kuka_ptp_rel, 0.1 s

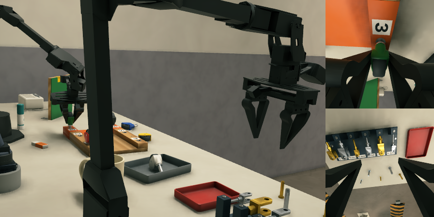R joints -1 -5 100 3 84 1, 395 -469 1019, 1 5 -100, 4 100 5, 66. L joints 30 -1 129 -22 65 128, 318 404 879, 2 39 -92, -100 7 0, 23. Camera -168 -961 1190, 54 83 -18, 84 -54 5

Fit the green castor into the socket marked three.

L: PTP_REL {A1 0.00, A2 0.46, A3 0.32, A4 -0.13, A5 -0.72, A6 0.74}
L: GRIP(18.8)
